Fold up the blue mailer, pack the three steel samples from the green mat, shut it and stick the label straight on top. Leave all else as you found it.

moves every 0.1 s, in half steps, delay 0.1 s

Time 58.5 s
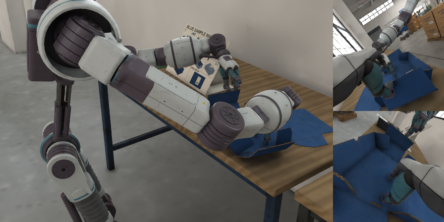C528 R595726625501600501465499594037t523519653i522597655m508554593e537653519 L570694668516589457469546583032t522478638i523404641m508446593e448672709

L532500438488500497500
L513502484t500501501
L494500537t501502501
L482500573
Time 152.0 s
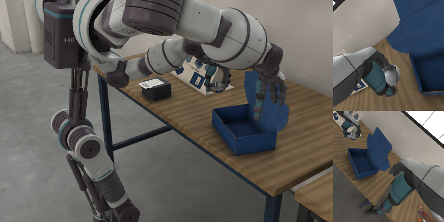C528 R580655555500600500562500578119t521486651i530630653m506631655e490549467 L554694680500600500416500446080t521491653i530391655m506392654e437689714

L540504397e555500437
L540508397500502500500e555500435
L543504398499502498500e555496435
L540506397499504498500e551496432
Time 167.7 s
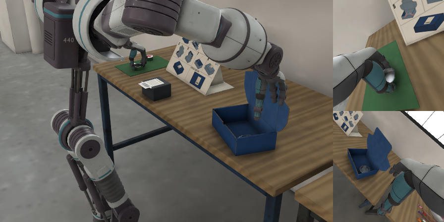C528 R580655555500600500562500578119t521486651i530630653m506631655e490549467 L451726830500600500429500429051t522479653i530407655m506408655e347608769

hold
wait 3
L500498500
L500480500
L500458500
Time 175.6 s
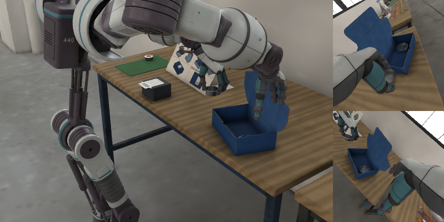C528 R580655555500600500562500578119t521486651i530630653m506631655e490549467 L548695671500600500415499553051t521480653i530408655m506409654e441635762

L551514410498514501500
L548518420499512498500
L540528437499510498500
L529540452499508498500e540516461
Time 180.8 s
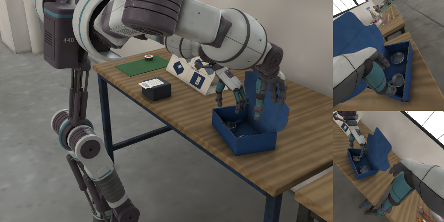C528 R580656555500600500562500578119t521486651i530630653m506631655e490549467 L562702649500600500423500563076t521490654i530394655m506394655e462641747

L461476591500482500500
L457484597498482501500e422482556
L458486599500482500500e420478552
L458486599501480502500e419478548
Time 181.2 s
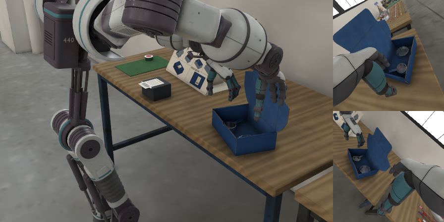C528 R580655555500600500562500578119t521486651i530630653m506631655e490549467 L554697667500600500416500554081t521493654i530392655m506392655e447637758

L458488599501480502500e416480543
L459490601501480502500e415480539
L457492602500480500500e415480535
L456496600500478500500e416480532
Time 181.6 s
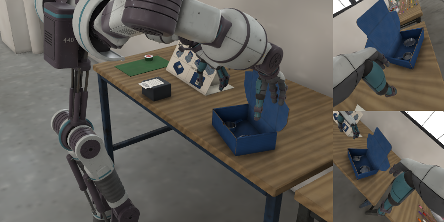C528 R580655555500600500562500578119t521486651i530630653m506631655e490549467 L545694688500600500409500541081t521493654i530391655m506392655e430633767

L456500600500478500500
L459498601501478502500
L456500600501476502500
L458500599500476500500
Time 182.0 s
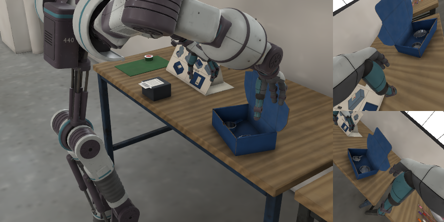C528 R580655555500600500562500578119t521486651i530630653m506631655e490549467 L536693709500600500403500526081t521493654i530391655m506392655e411629773

L459500601500478500500e425474513
L457500602501478502500e429470511
L456500600500478500500e429472507
L456502600500476500500e432476503
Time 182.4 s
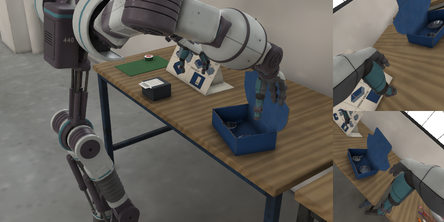C528 R580655555500600500562500578119t521486651i530630653m506631655e490549467 L527693730500600500400500509081t521493654i530391655m506392655e395624776

L457500602502476499500
L459500601502478499500
L458504599501478502500
L456504600501478502500
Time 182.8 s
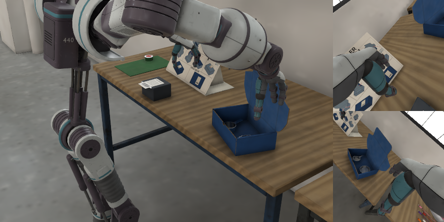C528 R580655555500600500562500578119t521486651i530630653m506631655e490549467 L518693752501600500400501492081t521493654i530391655m506392655e381619776

L456504600500478500500
L456506600500478500500e457476497
L458508599500480500500e464478498
L459508601502480499500e466482497
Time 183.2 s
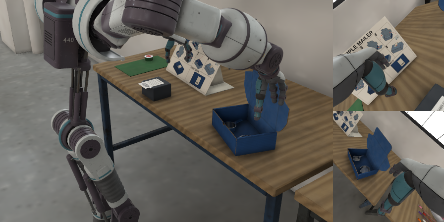C528 R580655555500600500562500578119t521486651i530630653m506631655e490549467 L508695772500600499403500476081t521493654i530391655m506392655e371615776

L457510602503480501500e470486496
L459508601500480500500
L458508599500480500500
L455514598500480500500
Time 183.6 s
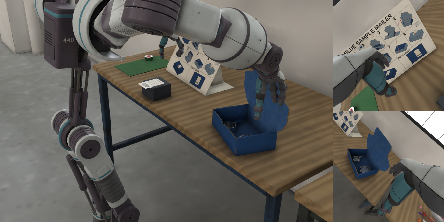C528 R580655555500600500562500578119t521486651i530630653m506631655e490549467 L499696794500600500407500462081t521493654i530391655m506392655e364612775

L458510599502480499500
L457510602503480501500
L458510599503480501500
L458510599500480500500e498494501
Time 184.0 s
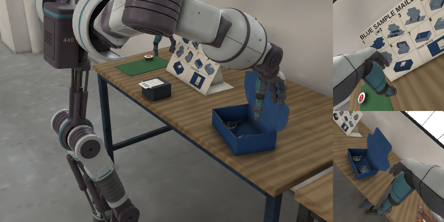C528 R580655555500600500562500578119t521486651i530630653m506631655e490549467 L490699815500600500414500449081t521493654i530391655m506392655e361611774

L458512599500480500500e503496503
L459510601502480499500e505500502
L459514596502480499500
L461516591502484499500
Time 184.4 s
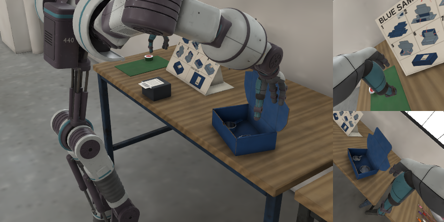C528 R580656555500600500562500578119t521486651i530630653m506631655e490549467 L481701836500600499422499437081t521493654i530391655m506392655e362611774

L464524583501488502500
L466526578501490502500
L470530572
L472536567
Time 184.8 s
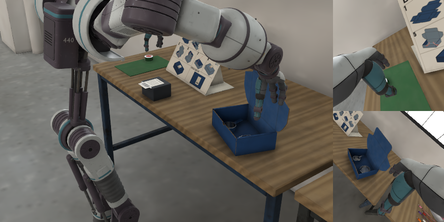C528 R580655555500600500562500578119t521486651i530630653m506631655e490549467 L473705854500600499429499430081t521493654i530391655m506392655e366613775

L473538564502498499500
L475536557
L485524535
L495510513
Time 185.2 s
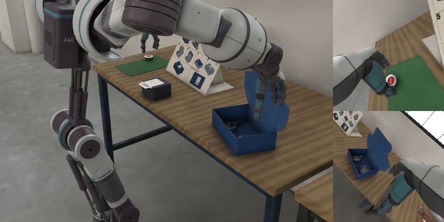C528 R580655555500600500562500578119t521486651i530630653m506631655e490549467 L467712867500600499430499429081t521493654i530391655m506392655e372619775

hold
L499498498
hold
hold
